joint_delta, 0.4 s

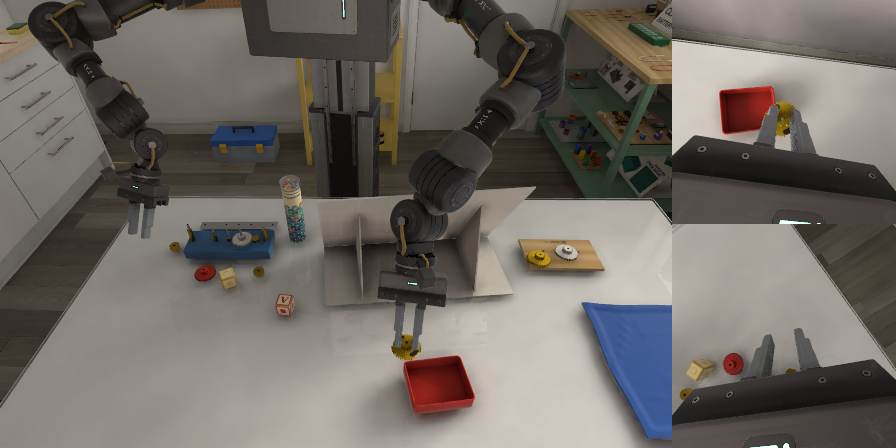R joints 77 46 -119 107 -36 -48 -35, 537 -329 115, 54 -8 -84, -15 -99 0, 29. L joints 75 36 -108 75 -34 -27 -54, 690 325 123, 56 4 -83, 7 -100 0, 18. Torso joints 826. Base. Camera 1126 356 758, -72 -24 -65, -27 96 -5

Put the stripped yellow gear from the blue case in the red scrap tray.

R500501500500501500499500 L448498502378549545487496
